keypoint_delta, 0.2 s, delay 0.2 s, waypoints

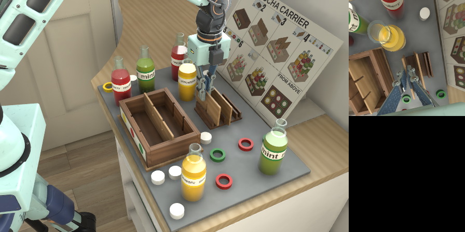R 89 645 794, -1 100 0, 90 1 43, 4. Base. Camera 738, 0 68 73, 100 0 0

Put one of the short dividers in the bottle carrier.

R481430490501500506495500494 B500500500
